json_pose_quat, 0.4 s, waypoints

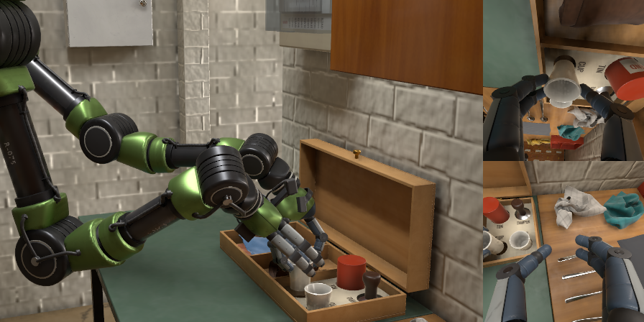R 559 -447 172, 67 -21 -71, -14 -98 16, 36, tips 0 -27 145, 12 26 147, -12 26 146. L 635 -269 92, -1 -31 -95, 100 1 -1, 43, tips 0 30 145, 12 -30 146, -12 -30 146. Base. Camera 91 -1365 586, 35 91 -23, 94 -35 0
{"right": {"position": [0.559, -0.447, 0.172], "rotation": [0.101, 0.924, -0.037, 0.368], "gripper": 0.036, "thumb": [0.000, -0.027, 0.145], "index": [0.012, 0.026, 0.147], "middle": [-0.012, 0.026, 0.146]}, "left": {"position": [0.635, -0.269, 0.092], "rotation": [0.107, 0.694, 0.703, -0.112], "gripper": 0.043, "thumb": [0.000, 0.030, 0.145], "index": [0.012, -0.030, 0.146], "middle": [-0.012, -0.030, 0.146]}, "base": [0.000, 0.000, 0.000]}

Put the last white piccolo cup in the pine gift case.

{"left": {"position": [0.635, -0.270, 0.088], "rotation": [0.109, 0.694, 0.703, -0.112], "gripper": 0.028, "thumb": [0.000, 0.018, 0.142], "index": [0.012, -0.020, 0.144], "middle": [-0.012, -0.019, 0.144]}}
